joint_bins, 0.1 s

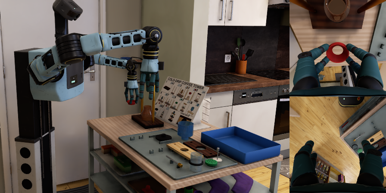R joints 122 40 -108 79 113 -98 -53, 523 -231 1214, 0 0 -100, 0 100 0, 112, tips 19 -66 131, 19 66 131, -19 66 131, -19 -66 131. L joints 98 119 -108 119 -98 82 -53, 266 511 982, 1 -1 -100, 60 -80 1, 39, tips 19 27 130, 19 -28 131, -19 -29 131, -19 28 131. Torso joints 782. Base. Camera 776 -1520 1509, -20 95 -23, 98 21 3

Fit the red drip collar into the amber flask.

128 128 128 129 128 128 128 255 128 128 128 128 128 128 128 128 128 128 128 128 128 119 127 115 131 125 125 56 128 128 128 128 128 128 128 128 128 128 128 128 128 128 128 128
